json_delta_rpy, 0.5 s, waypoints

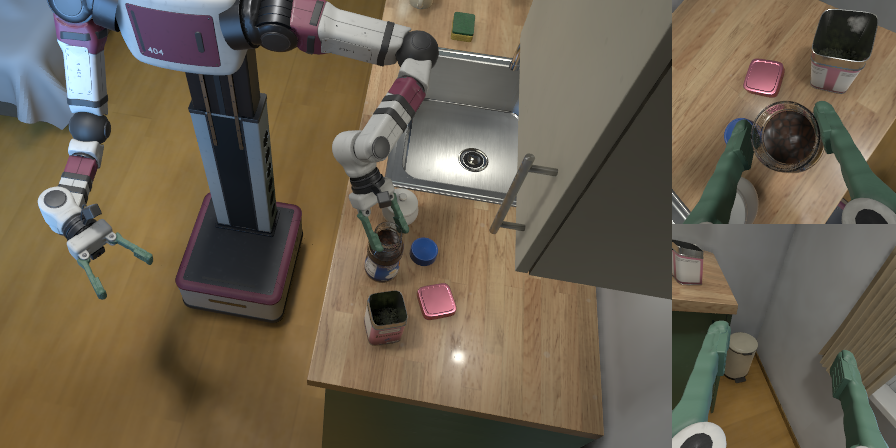R 562 1 1080, 52 84 -14, 85 -51 11, 98. L 360 508 1068, 43 49 -76, 75 -66 0, 58. Camera 1024 475 2162, -52 -6 -85, -18 98 3

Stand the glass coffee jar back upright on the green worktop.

{"right": {"position": {"x": 0.3, "y": 0.1, "z": 0.2}, "rotation": {"roll": -0.1, "pitch": 0.0, "yaw": 0.0}}, "left": {"position": {"x": 0.1, "y": 0.3, "z": -0.1}, "rotation": {"roll": -0.5, "pitch": -0.1, "yaw": 0.0}, "grip": 0.81}}
